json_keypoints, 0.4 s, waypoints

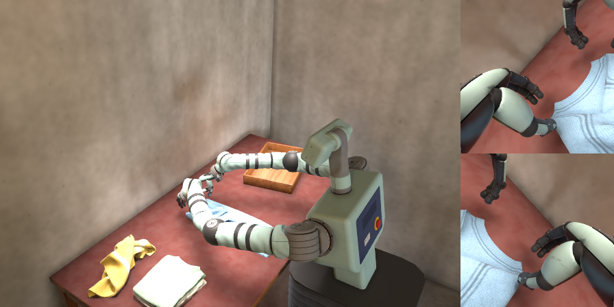R 727 -72 52, 1 14 -99, 98 21 4, 36, tips 13 15 104, 18 63 105, 3 64 105. L 723 57 52, 0 -14 -99, -98 21 -3, 35, tips 13 -15 104, 18 -63 105, 4 -63 105. Base. Camera -277 1127 1151, 50 -71 -50, -82 -57 -2
{"right": {"points": [726.7, -89.4, 170.8, 700.0, -78.0, 51.0, 754.7, -66.4, 53.0], "thumb": [12.9, 14.9, 104.2], "index": [17.8, 63.1, 105.1], "middle": [3.5, 64.0, 104.9]}, "left": {"points": [722.8, 73.7, 170.8, 695.8, 62.4, 51.2, 750.0, 50.6, 53.0], "thumb": [12.7, -15.0, 104.3], "index": [18.0, -63.0, 105.2], "middle": [3.5, -63.2, 105.3]}, "base": [0.0, 0.0, 0.000]}

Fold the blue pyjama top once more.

{"right": {"points": [715.4, -84.7, 135.4, 685.3, -76.3, 16.3, 740.2, -64.8, 16.4], "thumb": [13.0, 14.8, 104.2], "index": [17.8, 63.4, 105.6], "middle": [3.4, 63.9, 105.1]}, "left": {"points": [714.1, 70.4, 135.5, 684.7, 62.1, 16.2, 738.9, 50.2, 16.5], "thumb": [12.8, -14.9, 104.2], "index": [18.1, -63.1, 105.1], "middle": [3.5, -62.6, 105.3]}, "base": [0.0, -0.1, 0.000]}
